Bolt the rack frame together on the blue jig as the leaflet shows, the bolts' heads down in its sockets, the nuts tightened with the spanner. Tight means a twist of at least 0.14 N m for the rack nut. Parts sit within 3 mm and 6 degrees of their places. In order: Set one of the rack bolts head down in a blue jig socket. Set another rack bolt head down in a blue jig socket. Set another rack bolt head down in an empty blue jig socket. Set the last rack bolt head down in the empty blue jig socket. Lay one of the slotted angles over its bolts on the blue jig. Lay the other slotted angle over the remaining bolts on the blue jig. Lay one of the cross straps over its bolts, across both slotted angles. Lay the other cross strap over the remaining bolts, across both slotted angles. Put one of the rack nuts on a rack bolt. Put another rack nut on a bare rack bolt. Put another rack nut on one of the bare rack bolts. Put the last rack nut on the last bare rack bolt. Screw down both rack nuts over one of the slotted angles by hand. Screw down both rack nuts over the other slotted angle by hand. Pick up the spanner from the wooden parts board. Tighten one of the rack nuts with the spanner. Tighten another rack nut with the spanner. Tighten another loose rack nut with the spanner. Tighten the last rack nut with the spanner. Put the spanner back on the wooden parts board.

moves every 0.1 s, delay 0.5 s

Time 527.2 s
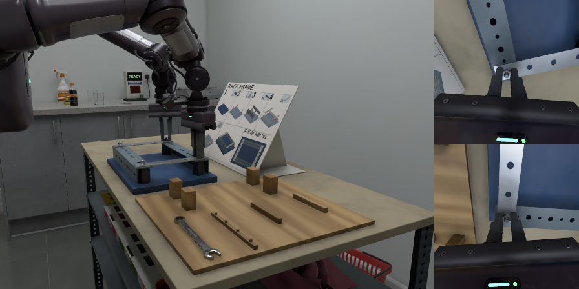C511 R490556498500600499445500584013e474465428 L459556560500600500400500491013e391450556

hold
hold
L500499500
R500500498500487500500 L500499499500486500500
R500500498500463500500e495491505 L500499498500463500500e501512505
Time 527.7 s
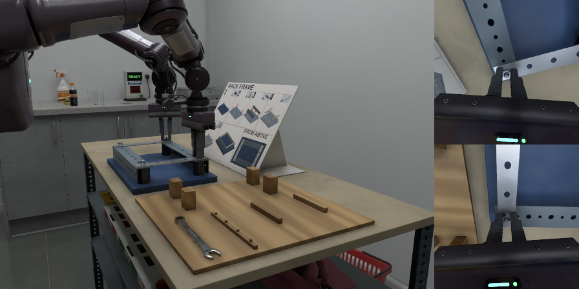C511 R490556498500600500446500584013e474465428 L459556560500600500400500492020e391450556

R500499498500448500500 L499499499500449500500
R499498498500444500500 L498499499500445500500
R499499498500444500500e492486506 L499499499500443500500e501515505
R499500498500444500500 L500499498500443500500
R499499498500444500500 L499500499500444500500
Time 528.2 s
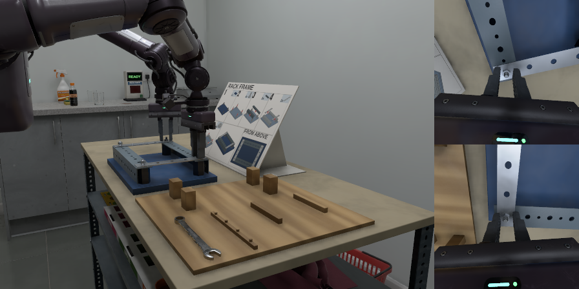C511 R490557498500600500433500574021e473463429 L459556560500600500403500475021e391452557

R500499499501444500500e495494505 L499499499500444500500
R500499499501443500500e498500503 L499499498500443500500e504503499
R499499498500443500500e500503502 L499499498500443501500
R499499498500444500500e500503502 L500498498501444500500e505500498
R500500499500444500500e500503502 L499499499501444500500e504498497
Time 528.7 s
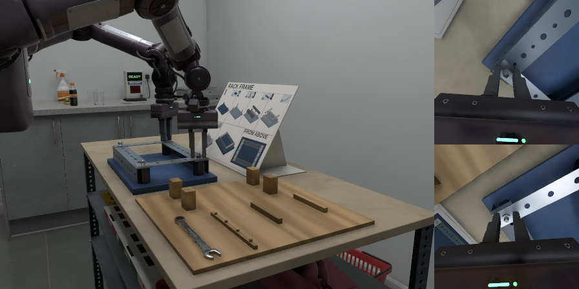C511 R490557498500600499403500476021e469455431 L459556560500600499476500403021e389458561

R500500498500444500500e498501503 L499499499500444500500
R499499499500444500500e498500503 L499499499500443500500e504501499
R499499499500443500500e499501502 L499499499500443500500
R499499498501443500500e500503501 L500499498500444500500e505499498
R500499498501444500500e501503501 L499500499500444500500
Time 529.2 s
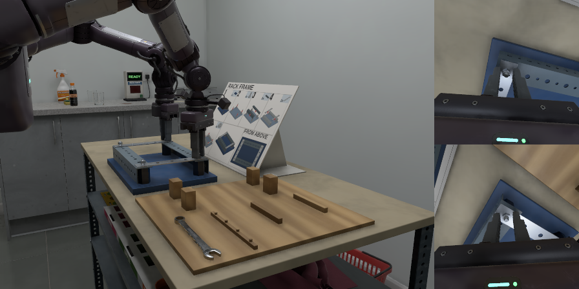C511 R490556498500600500476500403021e469455431 L459556560500600500575500434021e389459561

R500499498500444500500e500503503 L500498498501444500500e505500498
R499500498500444500500e499504503 L499500499500443500500e505498498
R499499499500443500500e499503503 L500499499500443500500
R499499499500443500500e499502503 L499499498500443500500e504502498
R499499499500444500500e499502503 L499499499500444500500e504499498
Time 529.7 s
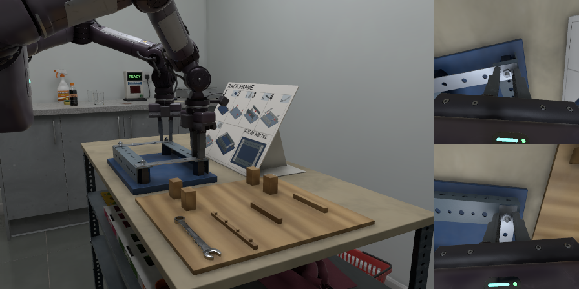C511 R490556498500600500575500434021e469454430 L459557560500600500593500536021e389459561

R499499498500444500500e499502503 L499498499500444500500e504500498
R500499498500443500500e500503503 L499499498500443500500e504501498
R500500498500456500497 L499499498500456500497
R499500498500480500500 L499499499500480500496
R499499499500495500496
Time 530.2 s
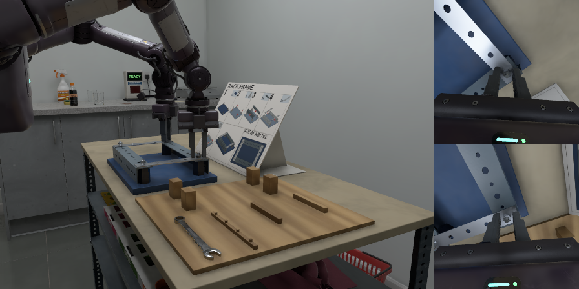C511 R490556498500600500593500536021e469454431 L459557560500600500511500599021e389459561

hold
L500499498500500500497
R499500498500501500497
L499499498500500500497
R499499498500500500497
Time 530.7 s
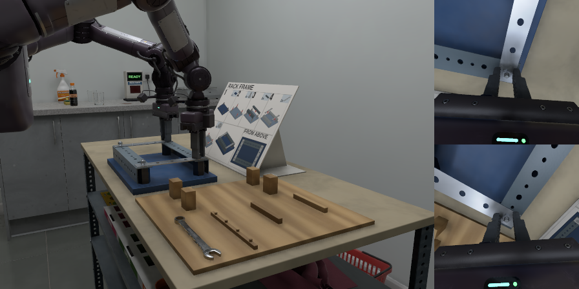C511 R490556498500600500545500589021e468453431 L459556560500600500442500582021e389459561

hold
hold
R499499499501512500500 L499499498500513500500
R499499499501534500500 L499499498500535500500
R499499499500549500496 L499499498500549500500
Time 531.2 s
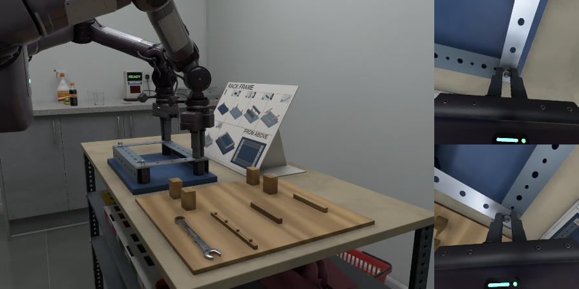C511 R490557498500600500546500589013e468453431 L459556560500600500442500582013e389459561

R499499499500554500509 L499499498500553500500
R499499499501554500500 L499499498500554500500
R499499498501554500500 L499499498500554500500
R499499498500554500500 L499499498500554500500
R499499498500554500500e503512501 L499499498500554500500e506496495
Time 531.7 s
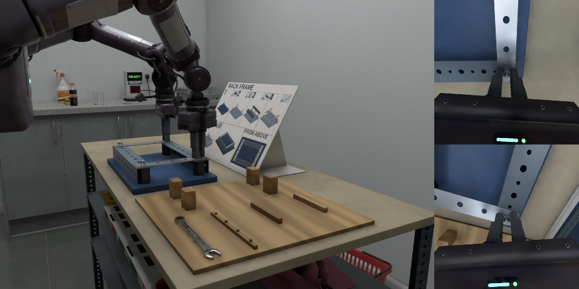C511 R490557498500600500580500560012e470457430 L459556560500600500484500599013e390456560

R499499498501553500500e501506502 L499499498500554500500e504502499
R499499498500554500500e499502503 L499499498500554499500e503502499
R499499499500554500500e498502504 L499499498500554499500e503502499
R499499499500554500500e498502504 L499499498500554500500e504503499
R499499499500554500500e498501504 L499499498500554500500e505503499
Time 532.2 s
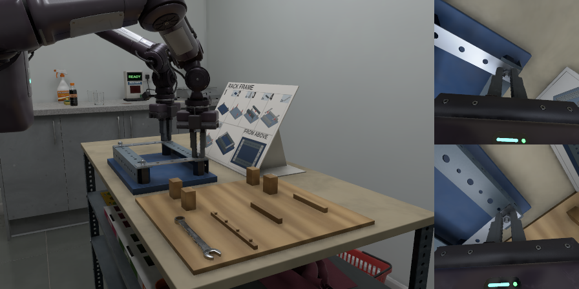C511 R490557498500600500592500461013e474464428 L459557560500600500577500564013e391451556

R499499499500553500500e499501503 L499499498500554500500e504502499
R499499499500554500500e499502503 L499499498500554500500e504503499
R499499499500554500500e498501503 L499499498500554500500e504503499
R499499499500554499500e499502503 L499499498500554500500e504503499
R499499499500554499500e499502503 L499499498499554500500e504502499
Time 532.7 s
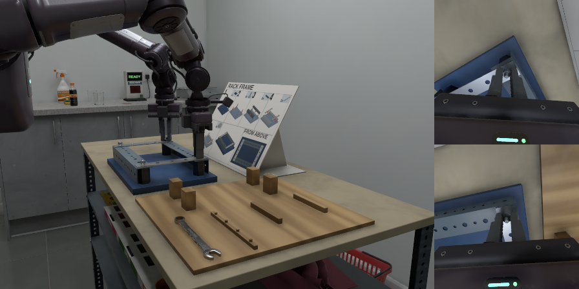C511 R490557498500600500513500401013e474465428 L459557560500600500594500465013e391451556

R499499499501554500500e499501503 L499499498499554500500e504502499
R499499499501554500500e499502503 L499499498500554500500e504503499
R499499499500554500500e499503503 L499499498500554500500e504503499
R499499499500554500500e498501504 L499499498500554500500e504503499
R499499499501554500500e499501503 L499499498500554500500e504503499
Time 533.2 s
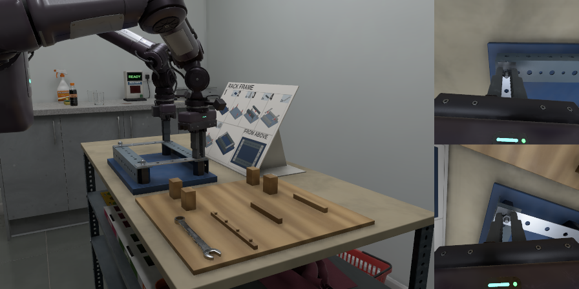C511 R490557498501600499421500439013e474465428 L459557560500600500517500401013e391451556

R499499499501554500500e500503502 L499499498499554500500e504503499
R499499499501541500500 L499499498499541500500
R499499499500519500500 L499499498500519500496e505502499
R499499498500505500509 L499499499500505500509
L499499499500501500500
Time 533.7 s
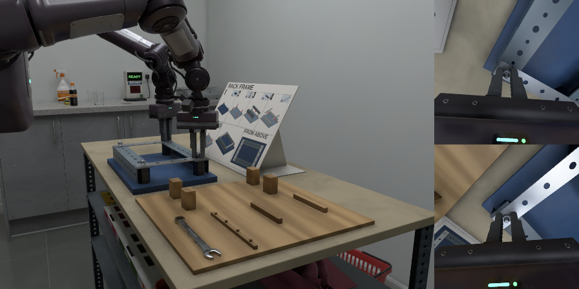C511 R490557498500600499407500538013e474464428 L459557560500600501423501436013e391451556

hold
hold
hold
hold
hold
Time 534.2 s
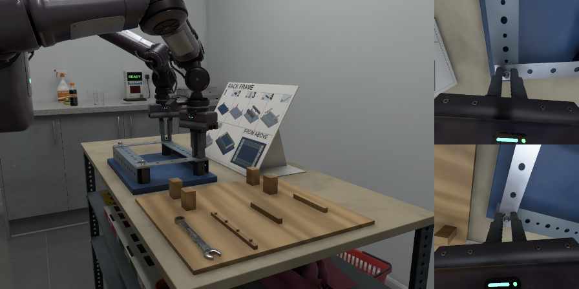C511 R490557498500600500428501569014e474465428 L459557560500600500405500469013e391451556

R499499498500500500510 L499499499500500500511
hold
hold
L499499498
hold
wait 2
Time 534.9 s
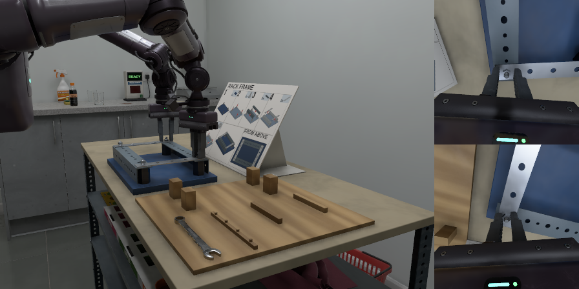C511 R490557498500600500428500569014e474466428 L459557560500600500405500469024e391451556

hold
R498496498500497500500 L499496498500497500500
R497492498500493500500e496491503 L498492498500493500500
R494488496500483500500e494482502 L495488497500484500500
R491486494500471500500e495481498 L491487495501473500500
R488487493500459500500 L489487493501462500500
R486490491500451501500 L487489492500454500500
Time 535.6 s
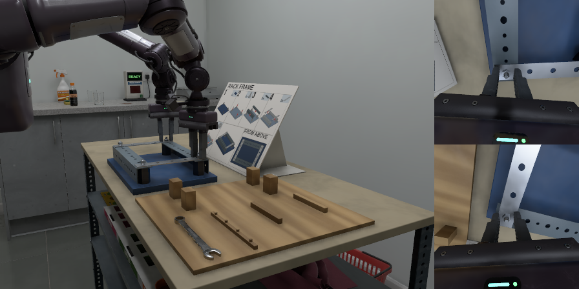C511 R490557498500600499427500569024e474465428 L459557560500600500405500468024e391451556

R485494491500448501500 L486493492500450500500
R485497491500447500500 L486496492500449500500e489510509
R485498491500446500500 L488497493500448500500e492505505
R485499491500446500500 L489499494500448500500e495501502
R485499491500446500500 L490499494500448500500e497498500
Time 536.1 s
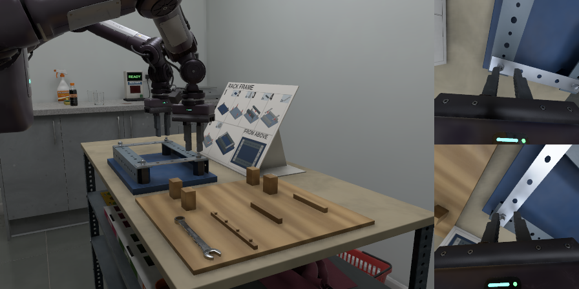C511 R485551496500600499402500521024e472455425 L455551558500600500432500426024e385450559

R485499491500447501500 L492499495500448500500e497500501
R485499491500447501500 L494499497500448500500e499498499
R485499491501446500500 L495500499500448500500
R484499491501446500500 L497499500500449500500e501500500
R484500492500447500500 L497499500500449500500
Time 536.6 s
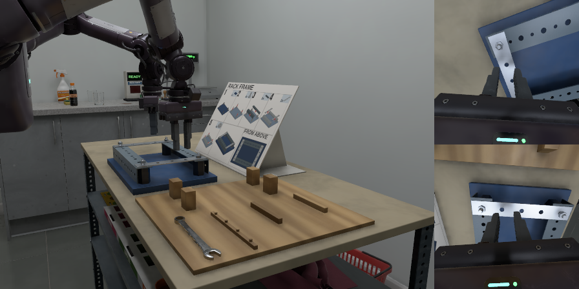C511 R477549491501600499432500427024e468445423 L448549555500600500525500403024e378452562

R486500493500447500500 L497499500500448500500
R486499494500446500500e496496500 L497499500500448500500e502498499
R487499496500446500500e497497501 L495499498500448500500
R489500496500447500500e492495505 L491499495500448500500e497497499
R488501495500447500500e494496503 L485500492500448500500e492498501
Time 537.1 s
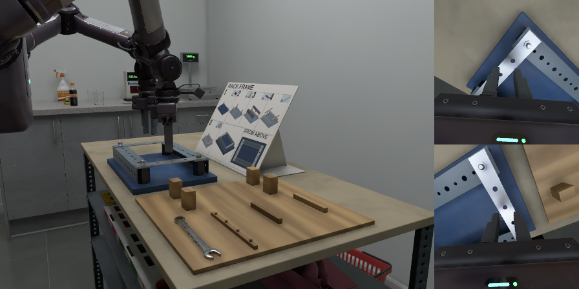C511 R469549487500600500529500404024e462436423 L446549555500600500595500468024e376452563

R485502493500447500500 L480499488500448500500e488497501
R484503490500451500500 L475501484500448500500e484501503
R484504487500457500500e499498498 L471502482500449500500e482500503
R488503488500468501500e505502496 L470503481500453500500e482502503
R493502491500480501500 L473503481500460500500
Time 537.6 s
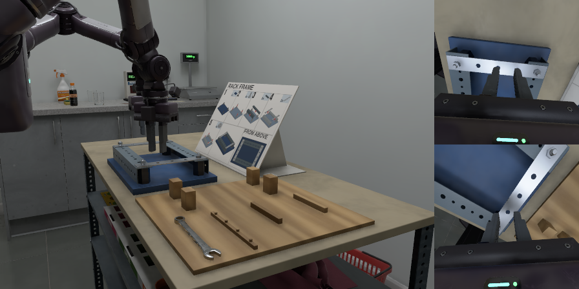C511 R462550485500600500597500476024e459433423 L443549554500600500578500563024e373451563

R497501495500491500500 L479503485499471501500
L487502490499481501500
L494500495500491500500
L498499498
hold
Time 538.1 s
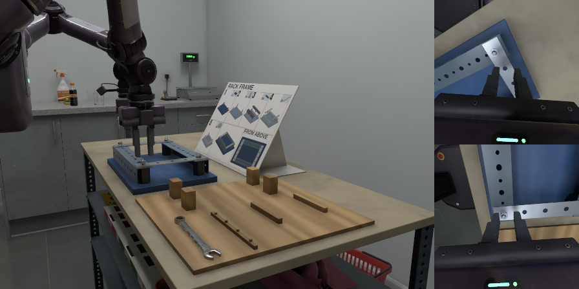C511 R454552480500600500586500552024e457430422 L428551546501600500494500600024e361453566

hold
R499501499 L499501499
R499503499 L499503499
R500505499500499500500 L500505499
R500507499 L500506499
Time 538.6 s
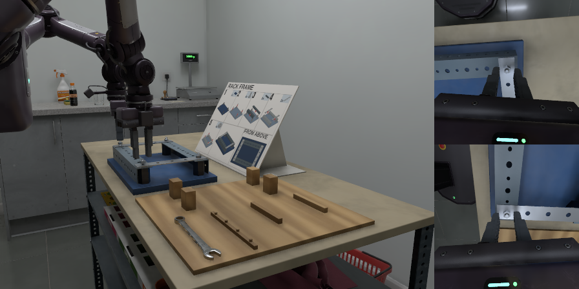C511 R454552480500600500583500556024e456430423 L423552543500600500471500596024e359454566

R500506499 L500506498
R499504498500500500497 L499504498500500500497
R499502498501500500496 L499501499500500500496
hold
R500499499500500500500
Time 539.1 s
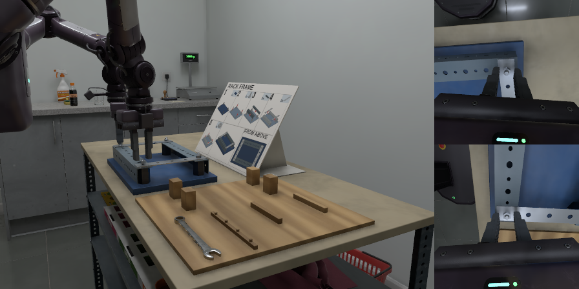C511 R454554480500600500583500556024e457431424 L423554543500600500471500596024e360455566

R500499499500500500497 L499499499501500500497
hold
R500499498500500500497 L500499498500500500497
L500499498
R499499499500500500497 L499499499500500500497
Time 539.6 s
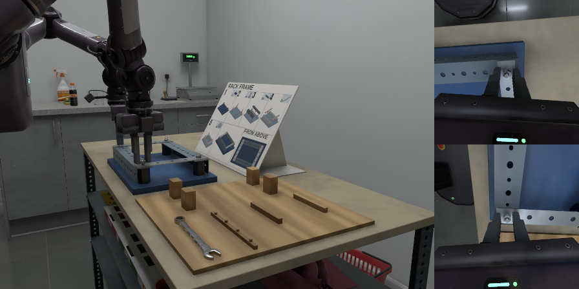C511 R454555480500600500583500556020e458432424 L423555543500600500471500596020e360455567

hold
R499500499500503500500 L499499499500504500500
R499500499500518500500 L499499499500523500500
R499500499500535500500 L499499499500544500500
R499500499501542500496 L500499498501553500500e505495498
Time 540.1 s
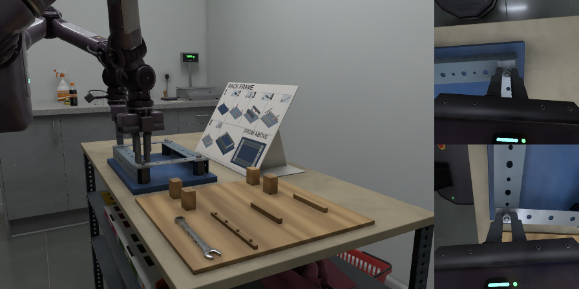C511 R454555480500600500583500556013e458432424 L423555543500600500471500596013e360455567

R499500499501543500509 L500499498501554500500
R499500499500543500500e510510497 L499499499500555500500
R499500499500542500500 L499499499500555500500
R499500499500542500500 L499499498500554500500
R499500499500543500500 L499499498500554500500
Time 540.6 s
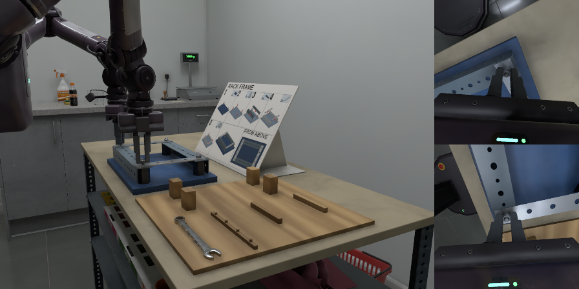C511 R454555480500600500599500515012e461435422 L423555543500600500526500596013e361453566

R499500499500543500500e509511497 L499499498500555500500e504494497
R499500499501543500500 L499499498500555500500
R499500499501543500500 L499499498500554500500
R499500499500543500500e507511499 L499499498500554500500
R499500499500543501500 L499499498500555500500
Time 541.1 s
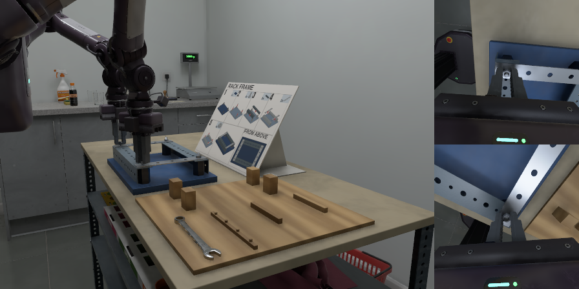C511 R454555480500600500578499437013e467441420 L423555543500600500597500525013e362449564

R499500499500542500500 L499499498500555500500
R499500499500542500500 L499499498500555500500
R499500499501543500500e506510498 L499499498499555500500e505494496
R499500499501543500500 L499499498499554500500
R499500499500543500500 L499499498500554500500e504498498
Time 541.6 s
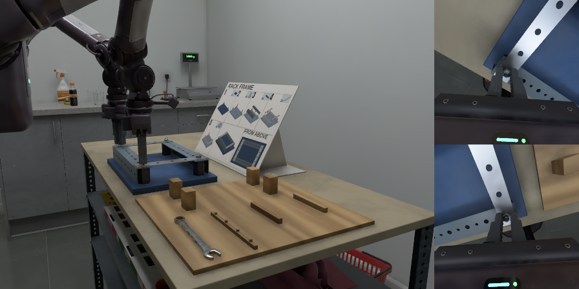C511 R454555480500600500506500400013e471447418 L423555543500600500569500428013e364444561

R499500499500543500500 L499499498500554500500e502501500
R499500499500543500500 L499499498500555500500
R499500499501543500500 L499499498500555500500e502502501
R499500499501542500500 L499499498500554500500
R499500499500542501500e504509499 L499499499499554500500e503498498
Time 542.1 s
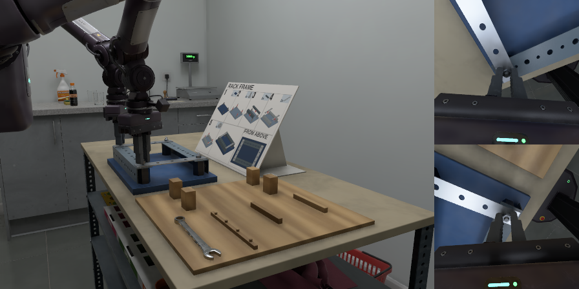C511 R454556480501600500431500428013e475453417 L423556543500600500472500404013e365441559

R499500499500540501500 L499499499500551501500e502504502
R499500499501525500500 L499499499500531501500
L499499499500510500500
hold
hold
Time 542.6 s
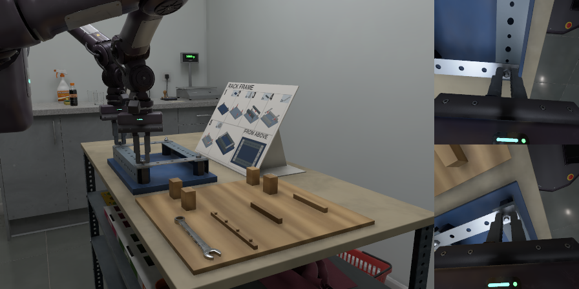C511 R454556480500600499400500502013e477459416 L423556543500600500403500477013e365440558

R499500499500500500510 L499499498500500500508
R499500499500500500508
hold
hold
L500499499
hold
